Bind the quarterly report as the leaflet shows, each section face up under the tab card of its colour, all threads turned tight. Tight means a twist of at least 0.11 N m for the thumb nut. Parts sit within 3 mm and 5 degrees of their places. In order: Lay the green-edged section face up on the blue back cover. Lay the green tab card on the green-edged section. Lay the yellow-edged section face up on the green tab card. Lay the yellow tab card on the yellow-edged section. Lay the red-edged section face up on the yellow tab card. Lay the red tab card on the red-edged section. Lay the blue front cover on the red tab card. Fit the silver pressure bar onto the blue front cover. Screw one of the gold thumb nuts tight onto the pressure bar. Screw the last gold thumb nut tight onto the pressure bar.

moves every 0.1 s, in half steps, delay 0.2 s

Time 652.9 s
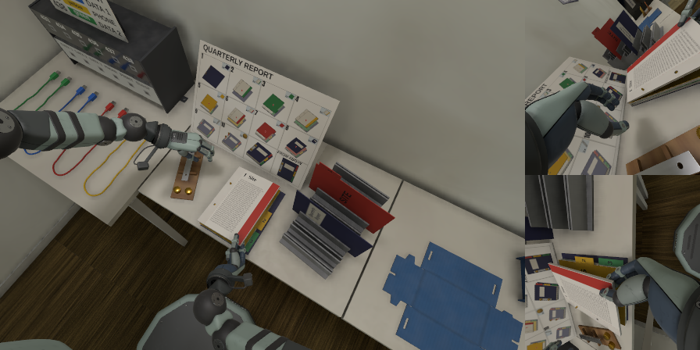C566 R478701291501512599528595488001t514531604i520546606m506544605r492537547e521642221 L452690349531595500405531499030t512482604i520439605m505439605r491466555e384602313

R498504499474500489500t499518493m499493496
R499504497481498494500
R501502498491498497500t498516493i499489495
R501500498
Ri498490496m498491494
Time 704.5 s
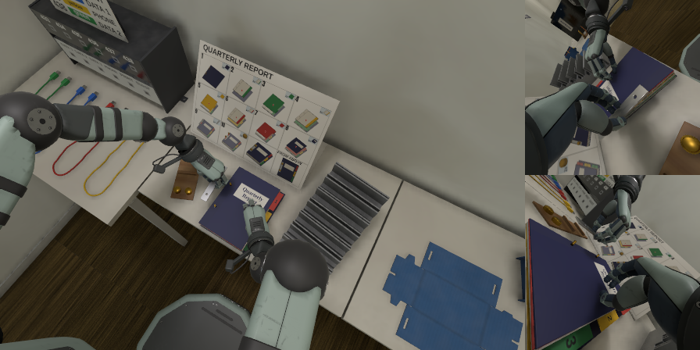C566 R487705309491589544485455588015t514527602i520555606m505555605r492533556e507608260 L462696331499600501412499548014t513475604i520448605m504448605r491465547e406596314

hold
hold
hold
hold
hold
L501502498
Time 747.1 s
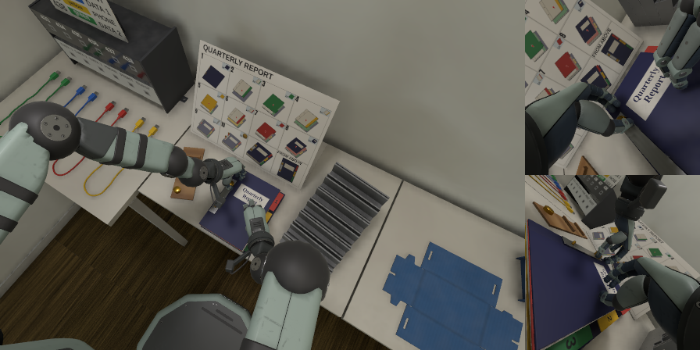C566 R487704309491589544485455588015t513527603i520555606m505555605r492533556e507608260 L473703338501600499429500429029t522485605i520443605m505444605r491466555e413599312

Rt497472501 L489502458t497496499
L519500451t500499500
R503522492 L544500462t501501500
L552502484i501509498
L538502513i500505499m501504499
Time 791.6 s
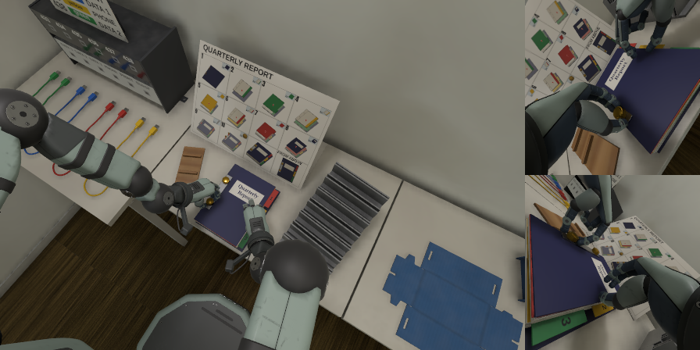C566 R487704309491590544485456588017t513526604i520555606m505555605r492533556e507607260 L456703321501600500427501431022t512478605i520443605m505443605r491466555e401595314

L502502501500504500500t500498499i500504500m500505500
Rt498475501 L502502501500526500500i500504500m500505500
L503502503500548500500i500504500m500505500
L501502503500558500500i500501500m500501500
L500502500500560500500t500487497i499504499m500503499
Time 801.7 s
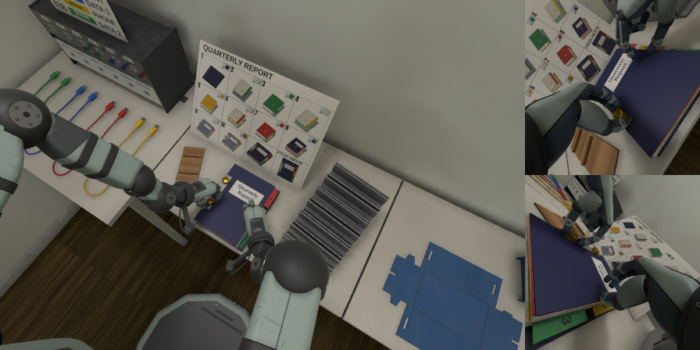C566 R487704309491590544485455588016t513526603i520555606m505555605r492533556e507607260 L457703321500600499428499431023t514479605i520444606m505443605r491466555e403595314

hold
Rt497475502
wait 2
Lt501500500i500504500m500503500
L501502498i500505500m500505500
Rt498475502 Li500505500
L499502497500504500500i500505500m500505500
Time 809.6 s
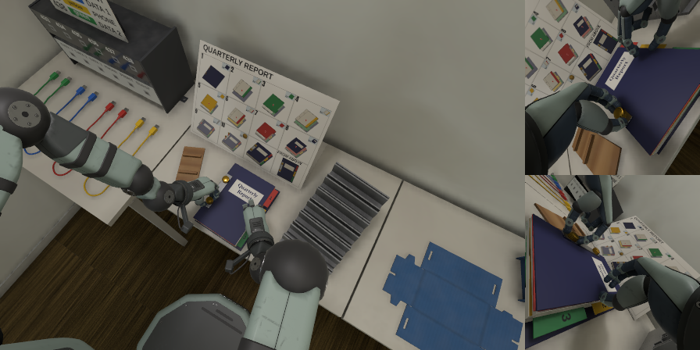C566 R487704309491590544485455588016t513526604i520555606m505555605r492533556e507607260 L456703322500600500427500431017t513477605i520446605m506447605r491466556e403594314

L500500500501560498500t502476492i499508497m499507496r500500497
L500500500500560500500t502470487i498513495m499511494
L503500499500560500500t501476491i498512496m499509496
Rt497475501 L503500499500560500500t500482493i499511496m500507497r500500498
L503500499500560500500r500500498
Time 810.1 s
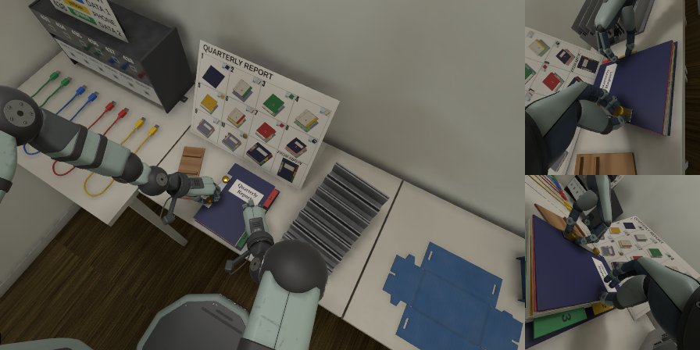C566 R486704309491590544485456588016t512526604i520555606m505555605r492533556e507607260 L456703323500600500404500473012t514473604i520447605m505449604r491466553e400593314

L503500499500560500500r500500498
Rt497474501 L501500498498560499500r500500498
L500500500498556499500
L500500500499536502500r500499498
hold
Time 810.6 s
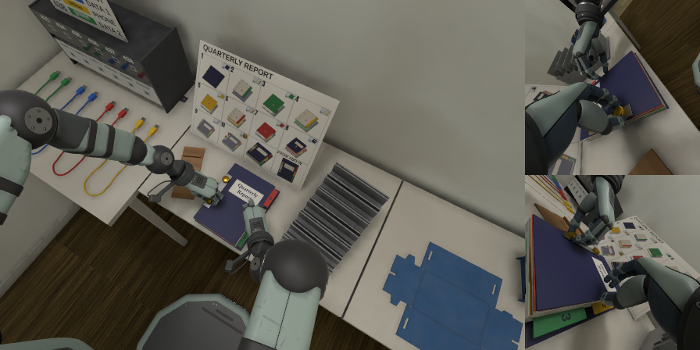C566 R487704309491590544485456588016t513526604i520555606m505555605r492533556e507607260 L456703323501600500405501530013t513474604i521447605m505449604r491466550e404595314

hold
Rt497474500 Lt501482494r500499498
Lt501480492i497512495m500509496
Lt502477491i497514495m500510496
Lt502475490i497515495m499511495r500499499
hold
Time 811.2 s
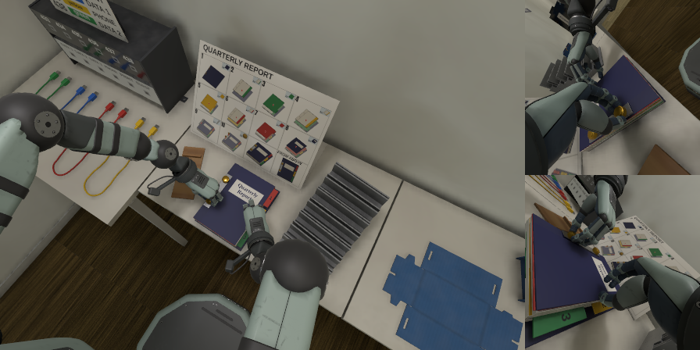C566 R487704309491590544485456588017t513525603i520555606m505555605r492533556e507607260 L456703323500600500408500540012t513473604i520447605m505449605r491465547e407596313

Rt497476502 Lt502479492i498514496m499510496
R502520494 L501498498t501489497i499507498m500505498
R502522494 Lt500501500i500501500m501500500
Rt497477503 L500498500i500500499m501499500r500501500
L500496500t501500500i500499500
Lt501500500m500499500
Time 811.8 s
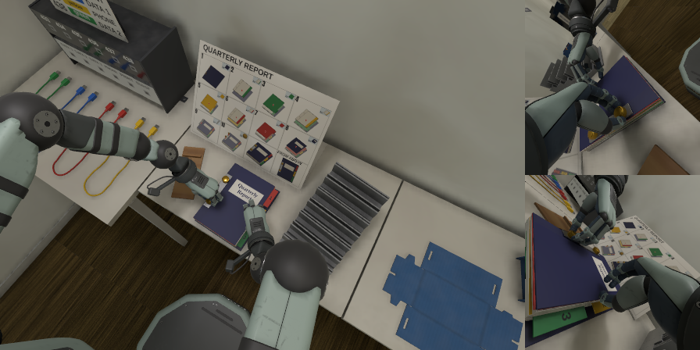C566 R487705309491590544485456588016t514526602i520555606m505555605r492533556e507608260 L456703323500600500408500539015t512474604i520446606m505448605r491464546e407596313

Lt500501500i500499500
Lt500503499i500497499m500498499
Lm500498499
Rt496475502 Lt500502500i500499500
L500500500500482500500i500501500m500498500r500500502
L502500501500452500500r500501504
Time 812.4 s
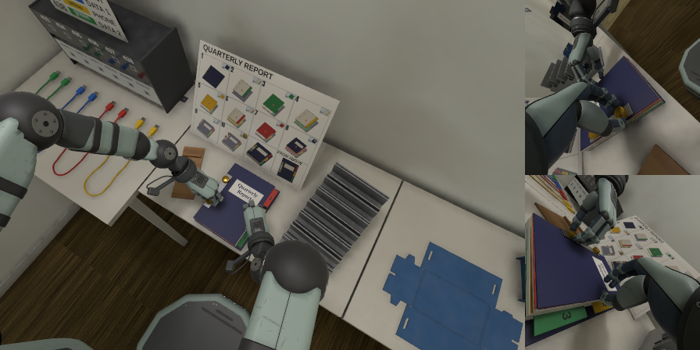C566 R487705309491590543485456588016t514527603i520555606m505555605r492533556e507607260 L456703322500600500408500539020t512477604i520442605m505445605r491465546e407596313

L502500501500432500500r500501504
L500500500500426500500r500501505e471492505
Rt496476503 L501500498500426500500r500500505
L502500501502426501500r500500504
L502500501502426501500t501501500
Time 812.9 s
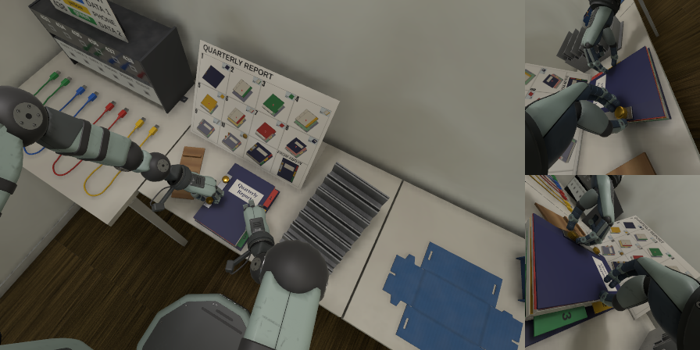C566 R487705309491590543485456588016t513527603i520555606m505555605r492533556e507607260 L456703322500600500400500495022t512478604i520443605m505443605r491466551e401593314

R501522496t497476502 L502502501500426500500
L502502501500442500500e509508499
R501522496t497475501 L502500501500472500500
L509500505
R501520496t496474501 L526500511
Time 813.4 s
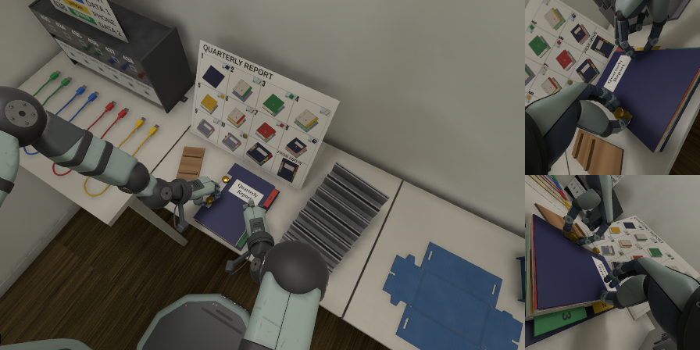C566 R487704309491590543485456588015t513527604i520555606m505555605r492533556e507607260 L456703322501600500425500434023t513479604i520443605m505443605r491466555e402594314

R501520496 L518502517t500499500
L487500527t501494500m500500501
L464500519t501490499
L460500493t500490499
L474500466t500497500
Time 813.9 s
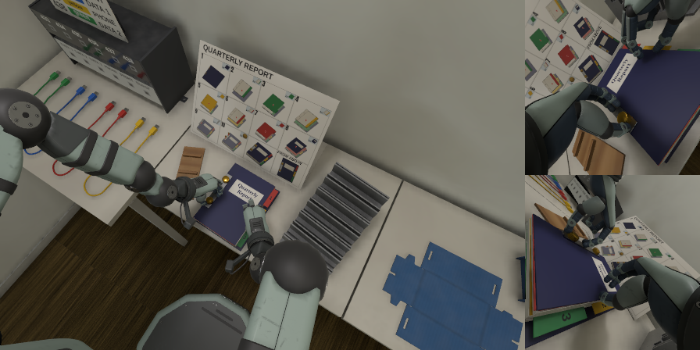C566 R487704309491590544485456588016t513526603i520555606m505555605r492533556e507607260 L457703326500600500427500432029t513485605i520443605m505443605r491466555e402594314

Rt497475501 L503498453t500501500
L530502455
L549502468i500508499
L546502496i499509499m501502499e529508495
L528502531i500502500m501504498e509508499
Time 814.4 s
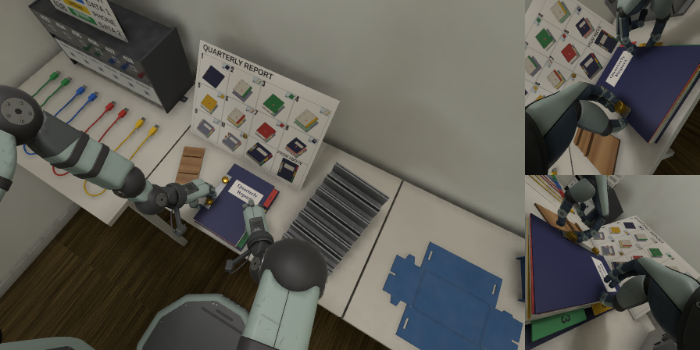C566 R487704309491590543485456588018t513525603i520555606m505555605r492533556e507607260 L454702320501600501428501431026t513478604i520437606m504441606r491466555e401594314

Rt496476502 L499500546m500501499e489502502
Rt496477502 L469500542i500498500e471494505
L452500528t493496499e466494505
Rt495476503 L452500498t491496499e469496504
R501522492t495477503 L476500466t495497500e482502502
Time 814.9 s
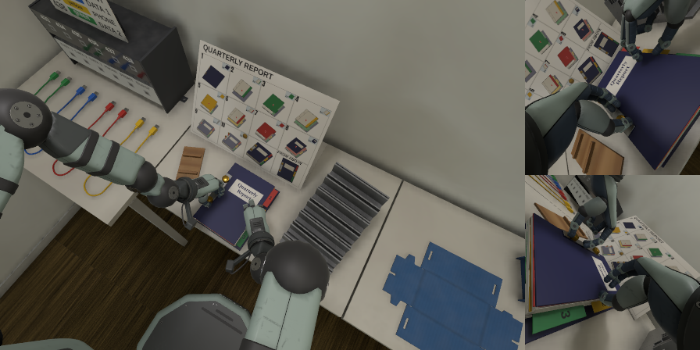C566 R487705309491590544485455588016t514527603i520555606m505555605r492533556e507608260 L458703325501600499427500432025t521481605i520444605m505443605r491466555e402594314

R503522492 L502500450t499499500i500502500
L523502457i500509499
Rt496475501 L534504482t501501500i500514498
R501520496 L531502502i500513498m501498501
L515502507i499510498m501496502
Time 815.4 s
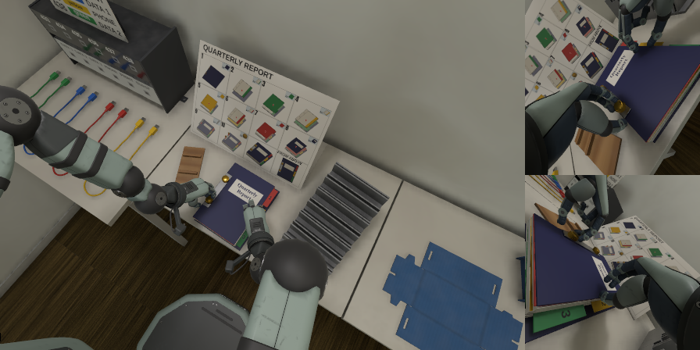C566 R487704309492590543485456588015t512527604i520555606m505555605r492533556e507607260 L453702321500600501428501431025t512478604i520435606m504444604r491466555e400594314

Rt499475502 L497500509i500501500m501498501
R499520496t499475502 L496498505i500497501m501500500
Li500496501
Rt499474502
Lm499500500
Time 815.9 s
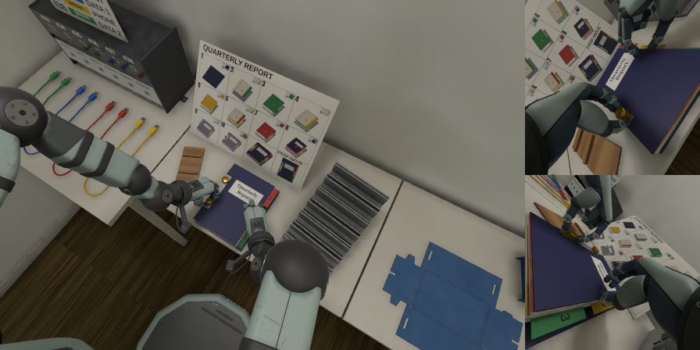C566 R487704309492590544485456588016t512527603i520555606m505555605r492533556e507607260 L456703322501600500427500432022t512479604i520446605m506442605r491466555e401594314

hold
Rt500474502
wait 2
L501504498t500497500i500503500m500503500
Rt501474501 L503506497t500495500i500505500m500505500
hold
L501502498499504502500t500501500i500505500m500505500
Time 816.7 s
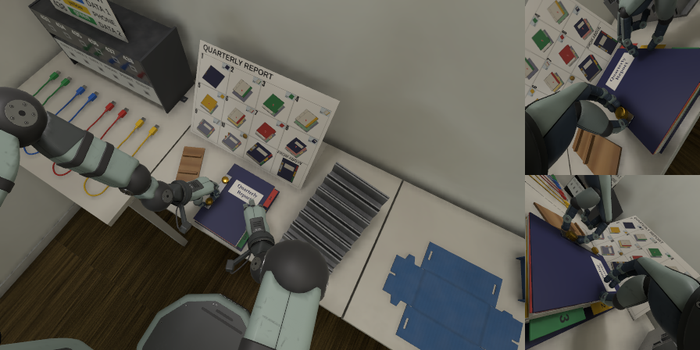C566 R487704309492590544485455588016t512526604i520555606m505555605r492533556e507607260 L456703322501600500427500432022t512478604i520444605m505443605r491466555e401594314

L500502500500526500500i500501500m500505500
L500502500500548500500m500505500
L499502497500558500500i500499500m500505500
Rt501474502 L499502497500560500500t501494499i500504499m500502499
L499502497500560500500t502483495i499509497m500506496r500500499
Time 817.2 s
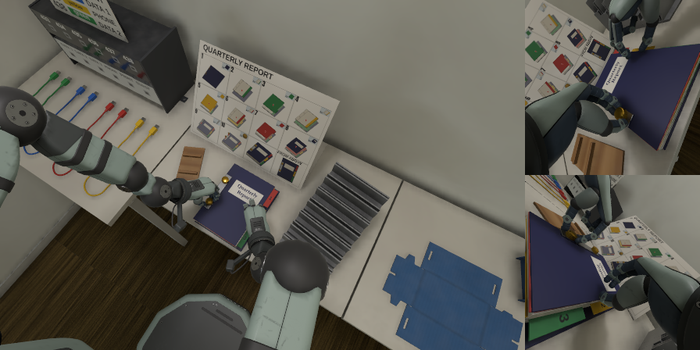C566 R487704309492590544485456588017t513526603i520555606m505555605r492533556e507607260 L456703322500600500415500447016t512478604i520448606m505451605r491466555e401593314

L499502497498560499500t503474491i498515495m500510494r500500498
L499502496498560499500t502474490i497516494m500511494e504510499
L500500494498560499500i497517493m499511494r500500498
L500500494497560501500t502476490i497519493r500500498
R498520493 L500500494499556502500m499509496r500500498
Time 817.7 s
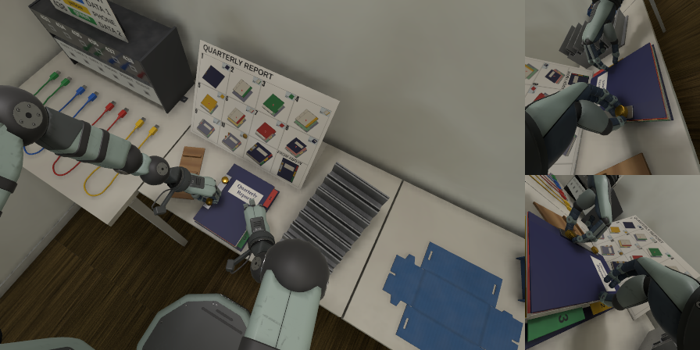C566 R487704309492590544485456588017t513525604i520555606m505555605r492533556e507607260 L456703323500600501400500501010t513473604i521447606m505454604r491466553e402594314

L498500493500536500500m501504499r500500498
Li494520492m501502500r500500498
hold
Lr500499498
hold
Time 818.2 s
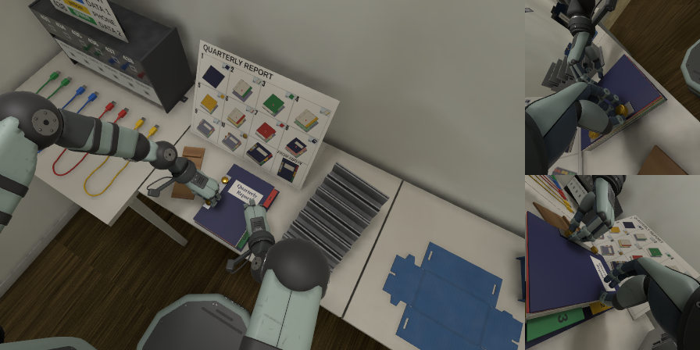C566 R487704309492590544485456588017t514525604i520555606m505555605r492533556e507607260 L456703323501600501408501539007t513472604i522447606m505459602r491466550e406596314

Rt499475502
Li498522491m500502499r500499498
Rt499476501
Lt501482493i497517494m500501499
Rt499475500 L497500495t500494498i494506498m500501499r500500501
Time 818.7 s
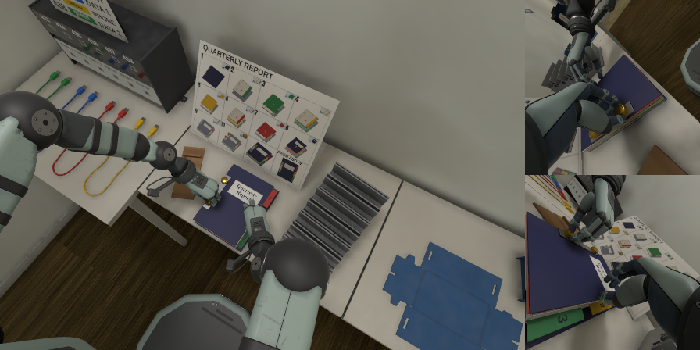C566 R487704309492590544485456588017t513526605i520555606m505555605r492533556e507607260 L456703322501600501408501539006t513472604i523447606m504459603r491464548e406596314

R498520493 Lt501500500i495498500m500501500
L499498496t501501500i498499500m500499500r500501501
Lt500501500i499499500
Rt498476502 Lt500501500i499499500m500499500
R498520493 L499498496t500503500i499497500m500497500
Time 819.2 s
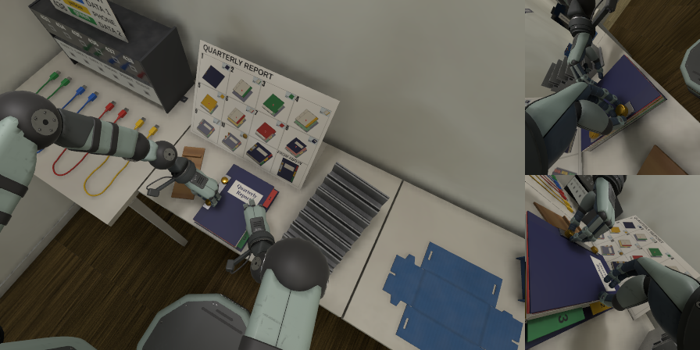C566 R487704309492590544485456588017t513525603i520555606m505555605r492533556e507607260 L456703322501600501408500539010t513474604i521444606m504457603r491464548e406596313

Lt500505500i499495499m500490501r500501502
Li499498499m501486501r500501504
Lt500502500i500501499m501485501r500501505
Rt499476501 L503500497499480502500m502488502r500500505
L503500499499448502500i500502500m501497501
L502500501500430500500m500503501r500500502
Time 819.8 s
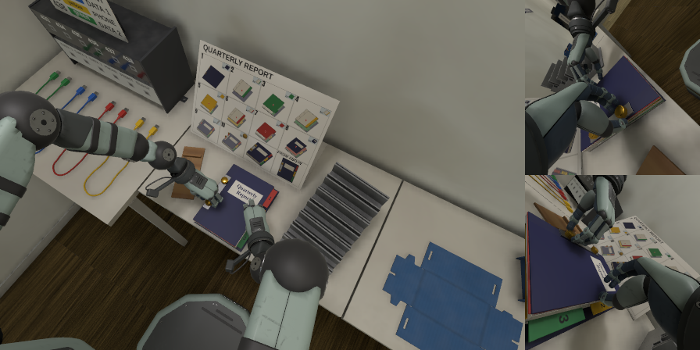C566 R487704309492590544485456588017t513526604i520555606m505555605r492533556e507607260 L456703322500600500408500539024t513479604i520441605m505443604r491466552e406596313

L500500500500426500500
L500500500500424500500
L502500501502424501500
R500522494 L502500501501426503500e497504501
L500500500499426502500
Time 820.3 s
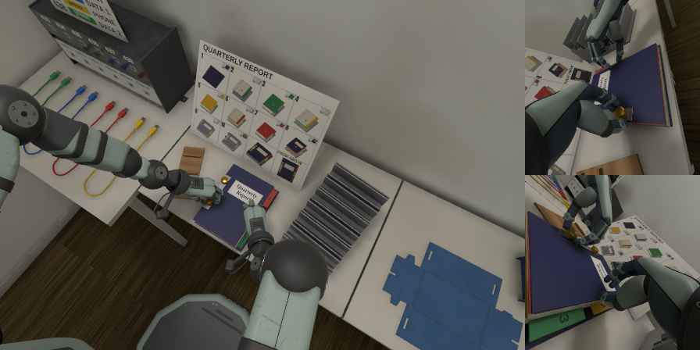C566 R487704309492590544485456588017t513526603i520555606m505555605r492533556e507607260 L456703322500600499402500478023t513479604i520442605m505442605r491466555e401593314

L500500500502446501500t500500501
L502500501502476501500
L513500505
L530502512t500499500
L516502520
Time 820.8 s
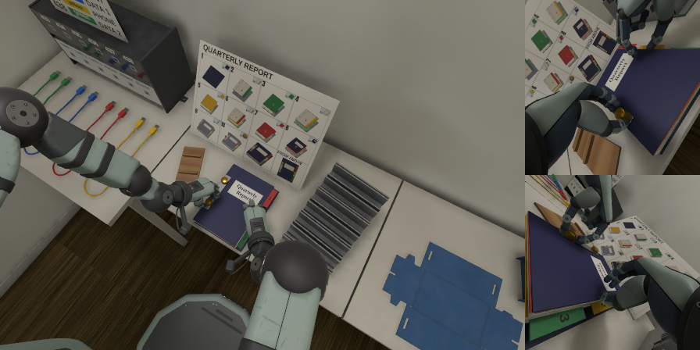C566 R487704309492590544485456588016t513526603i520555606m505555605r492533556e507607260 L456703322500600500427500431024t513479605i520443605m505443605r491466555e402594314

Rt500475502 L486500529t501491499
L464500519t501487498
L460500493t499486498
L478500465t500496499
L506500451t500501500
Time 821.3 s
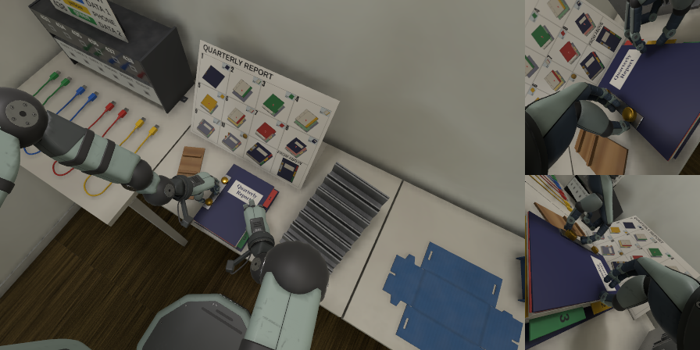C566 R487704309492590544485455588016t513526603i520555606m505555605r492533556e507607260 L455703326500600500427500431025t513480605i520443605m505443605r491466555e401594314

L531500458t500503501
L552502471i501505499
L546502501i500507499
Rt500476503 L526500536i500502500m501502499
L497500547
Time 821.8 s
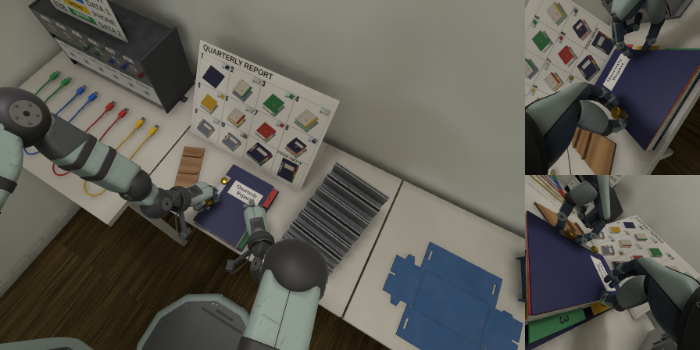C566 R487704309492590543485456588017t513525603i520555606m505555605r492533556e507607260 L457703318500600500428500431024t513478605i520441606m505441606r491466555e404594314

Rt500476503 L466500543t498498499e468498506
L451500526t493494499e459500507
Rt497472501 L451500496t491495499e460494505
Rt496470501 L476500466t494496499
Rt495470500 L505502449t499499499
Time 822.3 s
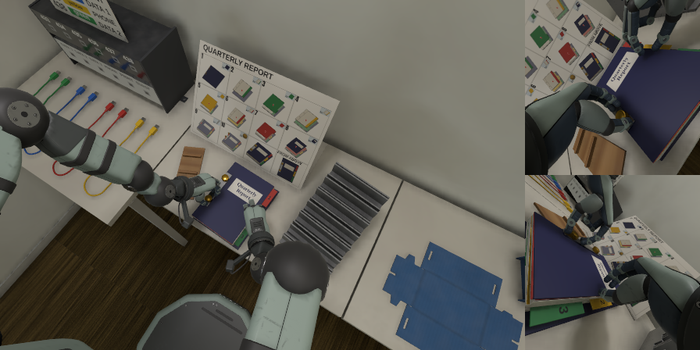C566 R487705309491589544485455588012t516530605i520555606m505555605r492533556e507608260 L455703325500600500427500431025t516481605i520443606m506443605r491466555e401594314

Rt495469500 L525502458t501501500
L535502484i500511498m500501500
R500522494t496472500 L528502505i500510498
Rt496473500 L505500516i500503499
L494500513i500498500
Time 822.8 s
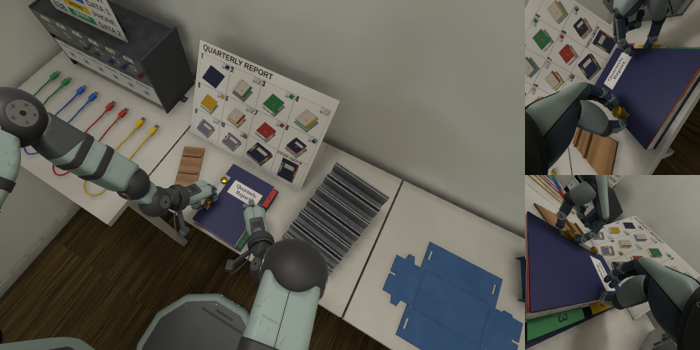C566 R487704309491590544485455588017t513525604i520555606m505555605r492533556e507607260 L456703319500600500428500431024t512478604i520442606m505441605r491466555e402594314

R500520494
Lt500499500
R503520492t497474501
R503522492t497475501
Lt500498500
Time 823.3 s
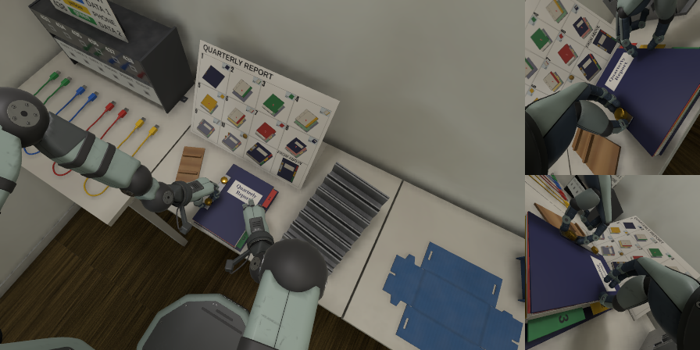C566 R487704309491590544485456588018t513525603i520555606m505555605r492533556e507607260 L456703322500600500427500431023t513479605i520443605m505443605r491466555e402594314

Rt497476502
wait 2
Rt497476503
R502522494 Lt500497499i500499500
Rt497476502 L501500498t500498499i500502500m500503500
L499502497t500499499i500503500m500505500
R501522496t497475502 Lt500500501i500504500
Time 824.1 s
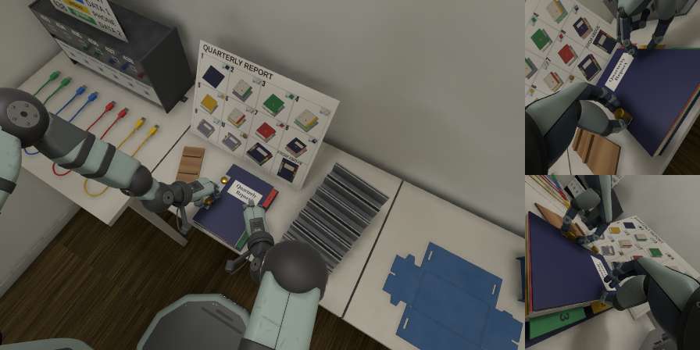C566 R487704309491590544485456588016t513527603i520555606m505555605r492533556e507607260 L456703322500600500427500431023t513479605i520443605m505443605r491466555e402594314

Lt500501500i500504500m500505500
L500500500499516502500i500504500m500505500
L500500500500540500500i500504500m500499500
L500502500498556499500i500504500m500499500
Rt496474502 L499502497498560499500t500498500i499500500m500502499
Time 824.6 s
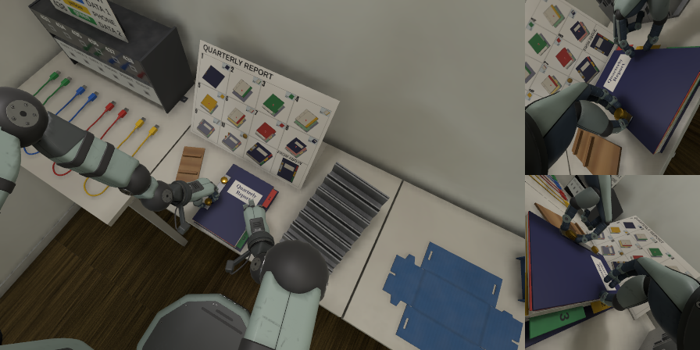C566 R487704309491590544485456588016t513527603i520555606m505555605r492533556e507607260 L456703321499600500421500438018t513479604i520448605m505449606r491466555e402594314

L498500499500560500500t501487497i499505498m500507497r500500499
L500500500500560500500t502477493i498510496m499512495r500500497
L501500498498560499500t502474490i498514495m499514494e506508500
L501500498498560499500i498515494
R502520494 L499500497500558500500t499483494i498512496m500509496r500500498
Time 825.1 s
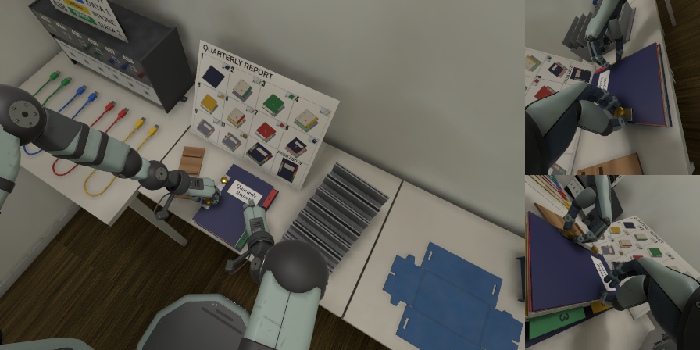C566 R487704309491590543485456588016t513526603i520555606m505555605r492533556e507607260 L456703322499600500400500491013t514475604i520447605m505451604r491466553e401593314

L499500497500558500500t497481493i498513495m500509496r500500498
L499500496497544501500t495479492i497515494m500510495r500500498
L497500495497520501500t494476490i497517493m500510494r500500498
Lt494477490r500499498
Lt493477490r500499498
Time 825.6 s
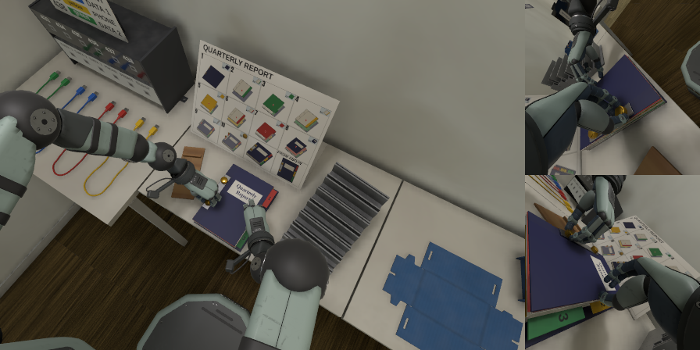C566 R487704309491590543485456588017t514526603i520555606m505555605r492533556e507607260 L456703322500600500407500538011t519474604i520447605m504453605r491466550e406595314

Lr500499498
hold
Lt492478490m501511494r500499499
Rt495475502
Lt493479491i499517494
Lt495489497i500508498m501505498
Rt495474501 L499498497t501500500i499500500m501500500
Lt500501500i499499500m500499500
L499498496
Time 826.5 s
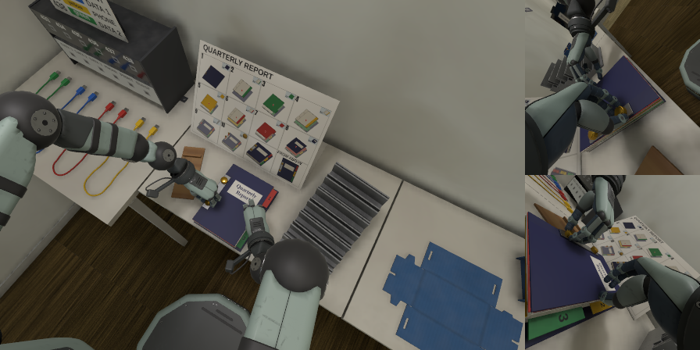C566 R487704309491590544485456588016t513526604i520555606m505555605r492533556e507607260 L456703322500600500408500539011t518474604i520446606m503453605r491464547e406596313

Rt495474500 L501498496t499501500i500500499m500499500
Lt499502500i499499499m500499499
R502520494 Lt500504500i499497499m500497499
R502520494 Lt500503500i499497500m500497499
Lt500501500m500497500
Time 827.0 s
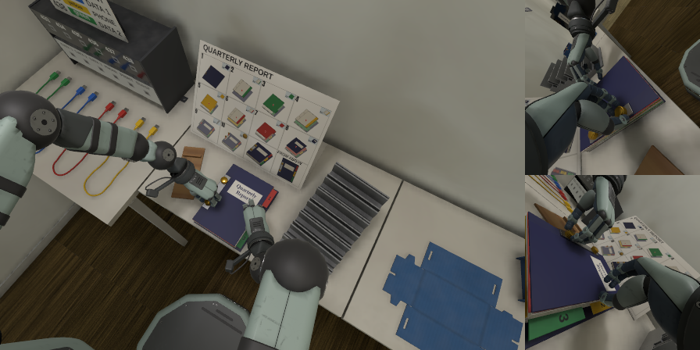C566 R487704309491590543485456588017t513526604i520555606m505555605r492533556e507607260 L455703322500600500408500539016t518476604i519443605m503450605r491464547e406595313

Rt496475501 L501498498502472501500i500501501
L503500499502430501500t500499500i500501500
L502500501502406501500m500501500e466490505
R502520494 L500500500499402502500t498500500i501501499m500498500r500501503
R502522494 L500500500499402502500t496501501m501497501r500502505
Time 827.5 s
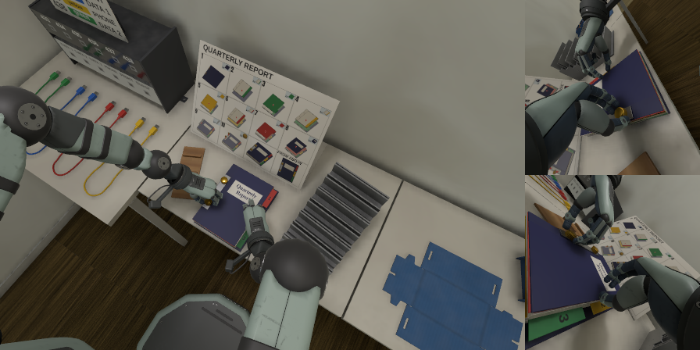C566 R487704309491590544485456588017t513525603i520555606m505555605r492533556e507607260 L455703321500600500400500505020t518477604i518442606m503447605r491464547e403593314

L502500501501400503500i501500500m502496500r500502506e509506499
L504498501504426501500t497501500m502498500r500501505
Rt497475502 L504498501503468499500t498500500i501500500
R502520494 L502500501t498500500m501499500r500500502
hold
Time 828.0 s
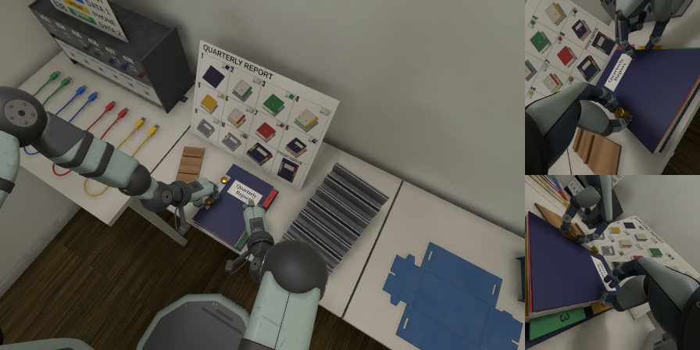C566 R487704309491590544485456588016t513526603i520555606m505555605r492533556e507607260 L456702321500600500427500432022t514478604i519442605m505444605r491466554e402594314

hold
hold
L500502500t500498500i500501500m500501500
L498504499t500495500i500504500m500504500
Rt497476503 L499504497
L501502498500504500500t500495500i500504500m500504500
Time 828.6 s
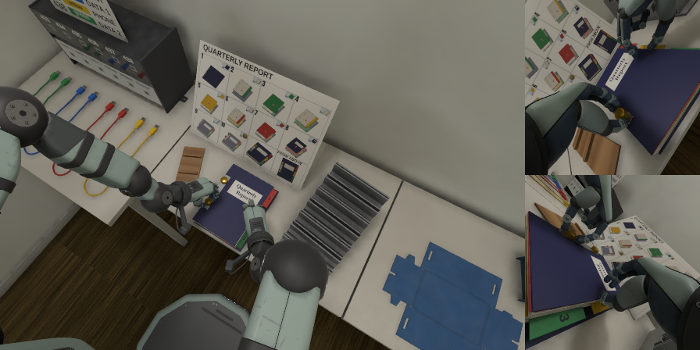C566 R487704309491590544485456588017t513526603i520555606m505555605r492533556e507607260 L455703321500600500428500431021t513478605i520443605m505443605r491466555e402594314

L501502498500526500500t500501500i500499500m500504500
Rt497476502 L500502500500548500500t500495499i499502500m500502500
Rt497475501 L502502501500558500500t501484495i499507498m500506497r500500498
L500500500500560500500t502474490i498512496m499510495
L502500501500560500500t501472488i498513495m499512494r500500497
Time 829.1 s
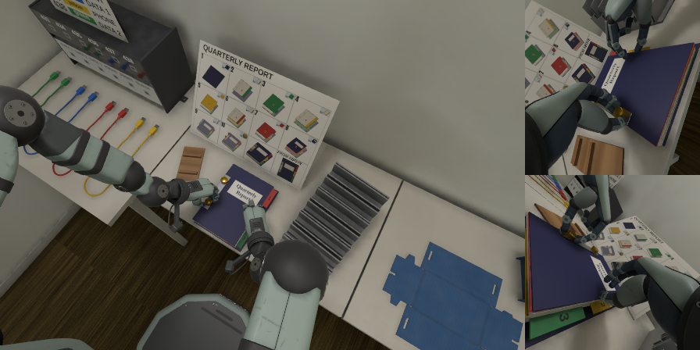C566 R487704309491590544485456588016t513527605i520555606m505555605r492533556e507607260 L455703321500600500413500451016t514475605i520445605m505447605r491466555e401593314

R501520496 L502500501498560499500i498514495m500513494
Rt497475501 L502500501498560499500t498474488r500500498
L503500497498560499500t498477490i499514495m500509496r500500498
L502500494500560500500t498476489i499515495m499509496r500500498
L500500494500556500500t498475488i498516494r500500498
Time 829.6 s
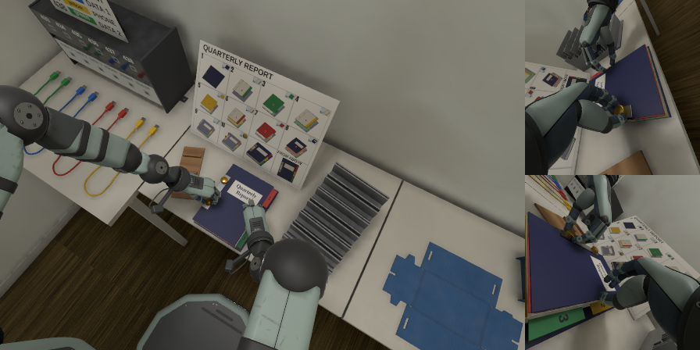C566 R487704309491590543485456588017t513526604i520555606m505555605r492533556e507607260 L455703322500600500400500506012t516472604i519445605m505450604r491466552e402593314

Rt498476501 L500500494497534501500r500499498
L500500494497512501500r500499498
hold
hold
Rt497476502 Lt497475489i499517494r500499499
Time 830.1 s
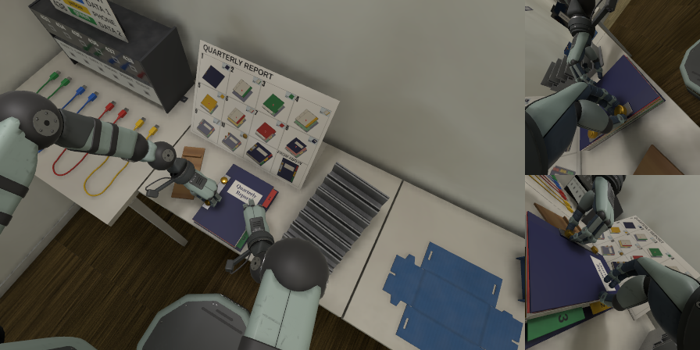C566 R487704309491590543485456588017t513525603i520555606m505555605r492533556e507607260 L455703322500600500408500538011t515472604i519445605m504450604r491465548e406595313

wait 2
L500498494499500502500t498487496i499509498m500504498
Lt501500500i499500500m500499500r500501500
L499496496i499499500
L499496496t500500499m500499500
Lt500500499i500499500m500499500
Lt500501500
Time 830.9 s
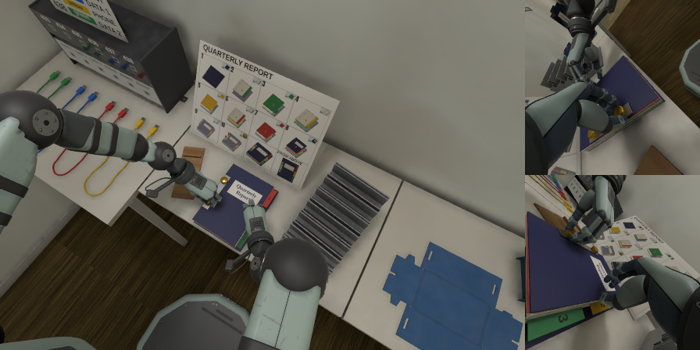C566 R487704309491590544485456588017t513525604i520555606m505555605r492533556e507607260 L455703322500600500408500538015t515474605i519443606m504449605r491465547e407595313

Rt496476501 Lt500503500i500497500m500497500
Lm500498499
Rt497473501i500503500m500503500 L501498498t500501500i500499500
R502508494t497468500i500506500m500507500 L500488500t499505500i500497500m501494500r500500503
R503494492t498463498i500509500m500509500 L500474500500498500500t499508500i500494499m501489500r500501505e487478502
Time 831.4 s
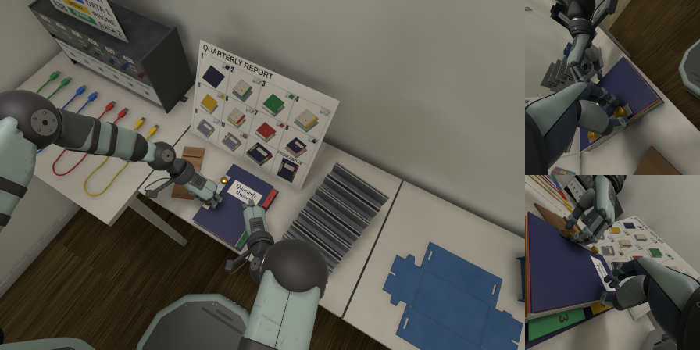C566 R487704309491590544485456588017t513526604i520555606m505555605r492533556e507607260 L455703321500600500408500538021t515477604i519440606m504445604r491465547e407595313

R503476486t498460495i500511500m500511500 L497456495499496496500t498511500i500491499m501488500
R502456475t500473495i500510500m500510500 L492442487498492489500t498512501i500489500m501489501r500500505
R503438465t501507501e518454496 L483438475495484484500t499509500i501493500
R503434454t502517503e527454490 L477436469495480477500i501498500e468478502
R505434449t501519503e518456491 L476436464494478475500t500502500m500499500r500500501e423472497
